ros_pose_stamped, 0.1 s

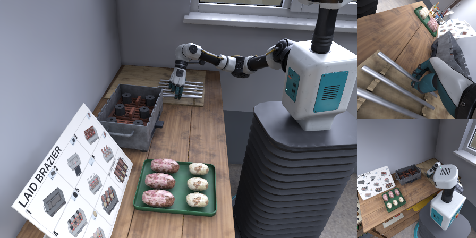R 470 -378 842, 14 -3 -99, 22 98 0, 7, tips 15 36 125, 23 57 126, 7 58 125, -9 40 61, -21 40 55. Base. Camera 638 867 1561, -12 -82 -57, -99 12 3
pose: {position: {x: 0.4698, y: -0.3780, z: 0.8417}, orientation: {x: 0.110, y: 0.991, z: -0.009, w: 0.070}}
gripper: {position: 0.0067}
thumb: {thumb_x: 0.0148, thumb_y: 0.0359, thumb_z: 0.1247}
index: {index_x: 0.0234, index_y: 0.0571, index_z: 0.1255}
middle: {middle_x: 0.0065, middle_y: 0.0580, middle_z: 0.1251}
ring: {ring_x: -0.0095, ring_y: 0.0400, ring_z: 0.0606}
little: {little_x: -0.0210, little_y: 0.0397, little_z: 0.0546}
base: {forward: 0.0000, left: 0.0000, turn_left: 0.000}

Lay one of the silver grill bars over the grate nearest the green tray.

pose: {position: {x: 0.4835, y: -0.3716, z: 0.8865}, orientation: {x: 0.129, y: 0.989, z: 0.004, w: 0.071}}
gripper: {position: 0.0000}
thumb: {thumb_x: 0.0160, thumb_y: 0.0505, thumb_z: 0.1200}
index: {index_x: 0.0222, index_y: 0.0497, index_z: 0.1228}
middle: {middle_x: 0.0061, middle_y: 0.0526, middle_z: 0.1226}
ring: {ring_x: -0.0095, ring_y: 0.0406, ring_z: 0.0579}
little: {little_x: -0.0209, little_y: 0.0403, little_z: 0.0528}
base: {forward: -0.0001, left: -0.0002, turn_left: 0.000}
